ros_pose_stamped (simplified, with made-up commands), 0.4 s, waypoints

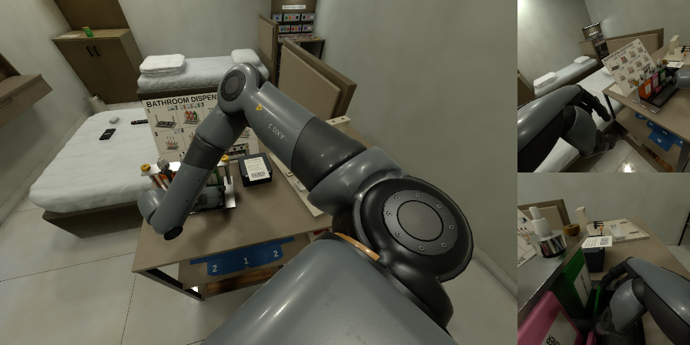R 515 -150 42, 56 -38 -74, -59 -81 -3, 31, tips 17 12 123, 26 75 125, 6 45 64, -13 42 57. L 617 356 304, -16 -30 -94, -68 72 -12, 12, tips 17 -26 124, 25 -67 125, 6 -44 75, -13 -40 66. Base. Head -38 48. Camera 112 -48 565, 53 -41 -74, -62 -79 0
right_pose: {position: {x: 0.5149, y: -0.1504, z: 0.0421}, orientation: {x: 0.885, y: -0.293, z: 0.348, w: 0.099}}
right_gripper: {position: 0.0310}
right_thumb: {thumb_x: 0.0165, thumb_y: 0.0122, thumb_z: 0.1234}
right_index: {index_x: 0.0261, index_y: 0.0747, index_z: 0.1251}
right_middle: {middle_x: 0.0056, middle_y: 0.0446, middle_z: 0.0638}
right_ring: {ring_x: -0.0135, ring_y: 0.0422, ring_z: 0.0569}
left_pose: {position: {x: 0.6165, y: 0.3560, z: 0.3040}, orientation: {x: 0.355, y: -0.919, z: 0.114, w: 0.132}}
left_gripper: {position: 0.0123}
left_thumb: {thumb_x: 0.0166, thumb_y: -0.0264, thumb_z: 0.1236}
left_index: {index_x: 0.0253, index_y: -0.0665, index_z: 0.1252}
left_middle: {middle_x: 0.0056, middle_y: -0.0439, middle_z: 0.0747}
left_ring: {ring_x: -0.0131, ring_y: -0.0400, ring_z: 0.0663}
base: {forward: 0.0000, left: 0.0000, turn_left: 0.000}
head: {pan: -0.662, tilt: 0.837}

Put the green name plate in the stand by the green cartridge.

right_pose: {position: {x: 0.5149, y: -0.1514, z: 0.0406}, orientation: {x: 0.885, y: -0.294, z: 0.347, w: 0.098}}
right_gripper: {position: 0.0358}
right_thumb: {thumb_x: 0.0163, thumb_y: 0.0082, thumb_z: 0.1234}
right_index: {index_x: 0.0262, index_y: 0.0789, index_z: 0.1250}
right_middle: {middle_x: 0.0056, middle_y: 0.0441, middle_z: 0.0644}
right_ring: {ring_x: -0.0133, ring_y: 0.0414, ring_z: 0.0574}
left_pose: {position: {x: 0.6169, y: 0.3557, z: 0.3040}, orientation: {x: 0.355, y: -0.919, z: 0.114, w: 0.132}}
left_thumb: {thumb_x: 0.0174, thumb_y: -0.0263, thumb_z: 0.1236}
left_index: {index_x: 0.0256, index_y: -0.0657, index_z: 0.1252}
left_middle: {middle_x: 0.0056, middle_y: -0.0434, middle_z: 0.0749}
left_ring: {ring_x: -0.0132, ring_y: -0.0400, ring_z: 0.0661}
